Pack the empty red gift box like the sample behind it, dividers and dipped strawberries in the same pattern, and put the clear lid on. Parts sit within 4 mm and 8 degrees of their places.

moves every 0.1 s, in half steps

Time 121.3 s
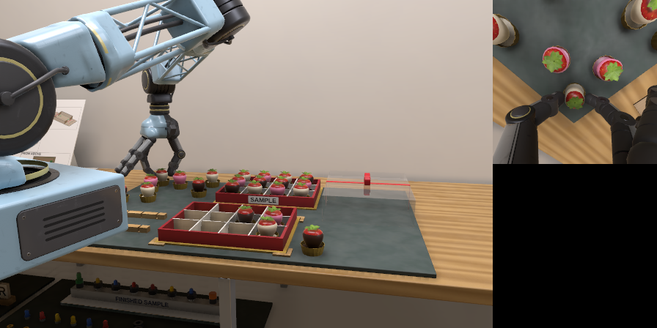C512 R431572583498600499414497449034t500470676i530624657m500527679r470623658e482469485

Rt500504499i500494505m500493498r500497502
Ri500493506r500494505
R500496498t500505499i500492506m500492498r500494505
R502476496i500492506r500496503e505492495
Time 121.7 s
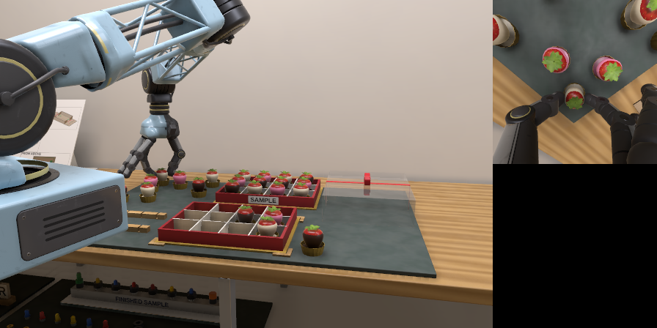C512 R431572583498600499414497449032t500471676i530616664m500526678r470615666e482469485

R505454489i500492506e510474483
R518440464i500492505e526456465
R530438439500500498500i500492505r500501499e541444447
R540450420
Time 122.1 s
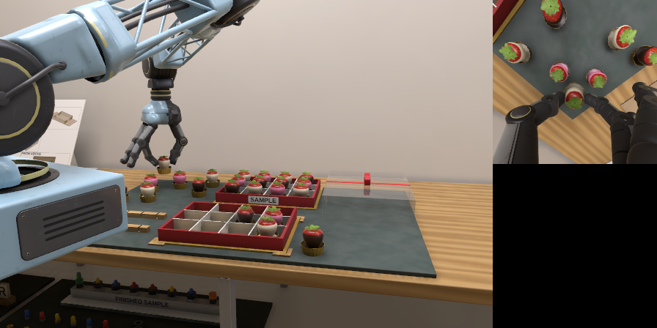C512 R435560574499600499414499449031t500471676i530606670m500525678r470609669e487460478

R543468411i500496503
R546482407500500500500
R548492403e554460422
R548498403e552468422
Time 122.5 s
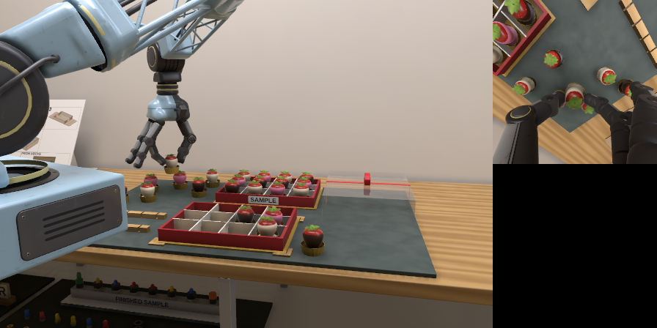C512 R445557554499600500414500449031t500471676i530604672m500525678r470608670e498449461

R548502403498500500500e546468423
R546500403498500498500e540466420
R546502403e536468420
R546502403e532470417
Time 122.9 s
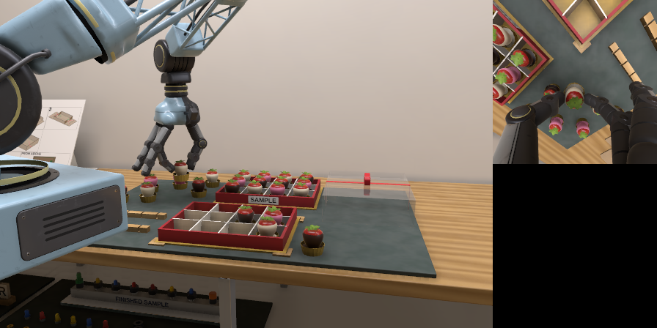C512 R454557533501600500414501449031t500471676i530603673m500525678r470608670e507441444

R546502405500500500500e528470415
R546504405e526472415
R548506405498500498500e524476414
R545510409
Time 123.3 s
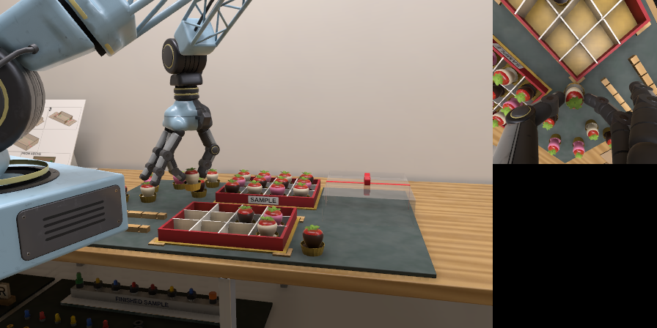C512 R464558512502600501414502449031t500471676i530603673m500525678r470608670e512435425

R540514416
R530520439500500500500
R516524464
R506516485
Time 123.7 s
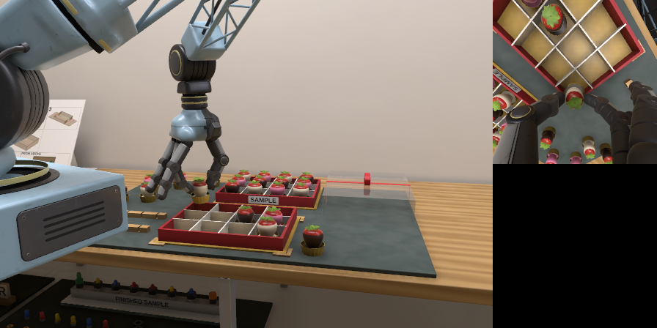C512 R469563501502600501414502449031t500471676i530603673m500525678r470608670e514433413

hold
R500500500
hold
hold
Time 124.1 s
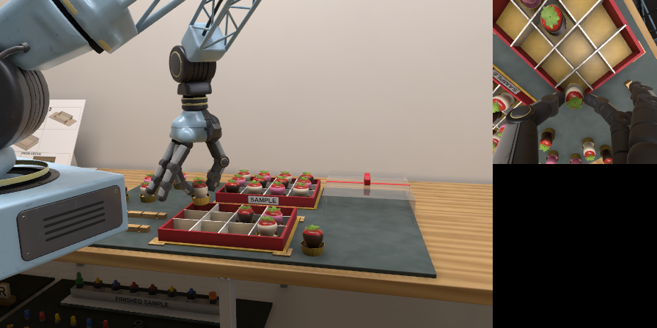C512 R469563501502600501414502449031t500471676i530603673m500525678r470608670e515433413

hold
R502522500e507514511
R502542500500500498500e512524520
R502542500
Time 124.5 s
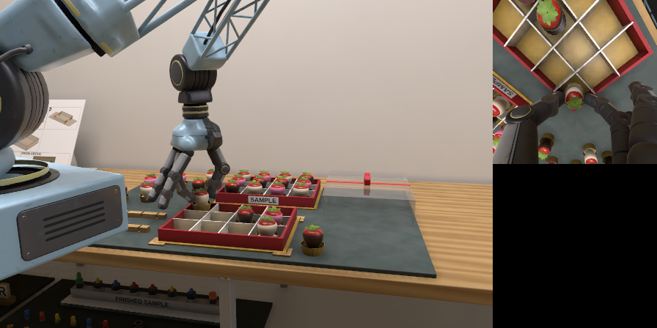C512 R470569501502600501414502449031t500471676i530603673m500525678r470608670e516436415

R500526500
R500512500
hold
hold
hold
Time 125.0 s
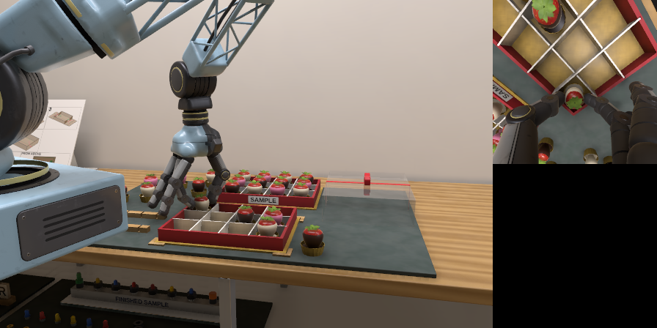C512 R470571501503600501414503449031t500471676i530603673m500525678r470608670e517438417

R500500500t500502499m500497499r500502499
R500502500t500499500m500499500r500501500
Rm500501500
hold
Rt500499500m500501500
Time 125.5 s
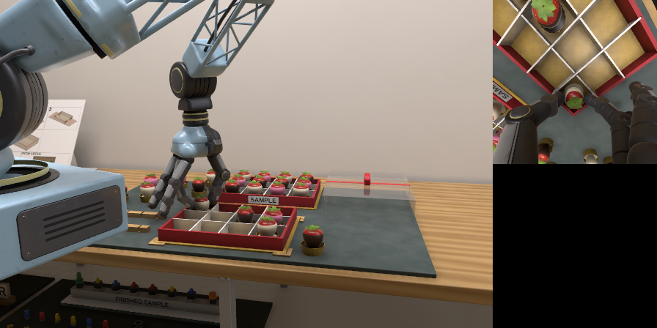C512 R470571501503600501414503449034t500470676i530603673m500527678r470608670e517438417

Rm500501500
R500496500t500494500i500501499m500505500r500502499
R500488500t500492500i500511493m500509500r500509494
R498472502t500490500i500515490m500510500r500507495
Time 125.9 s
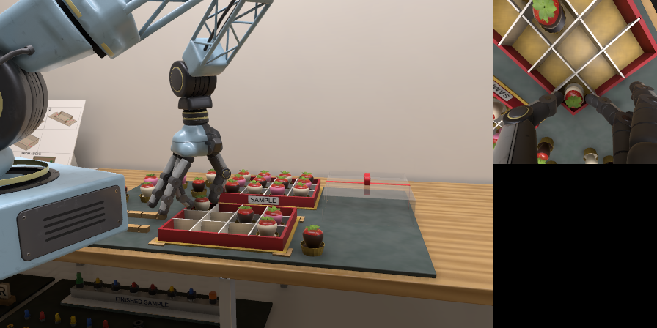C512 R470570501503600501414503449043t500465676i530606671m500532679r470610669e516437417

R497460510t500494500i500515489r500507495
R487462541i500511491r500506495e492498519
R477474574498500502500i500507494
R468488597r500505496
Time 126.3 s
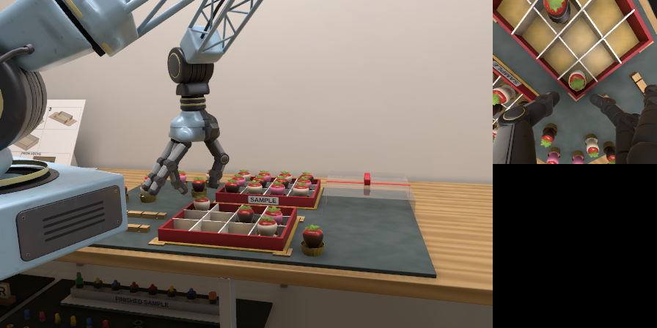C512 R467563509502600501414502449055t500460676i530622659m500538679r470616664e514436421

R463494604498500502500i500502498r500505496
R461496606500500502500i500502499r500505496e481538590
R465498609r500505495e479542588
R465500609500500502500r500504496e471540587
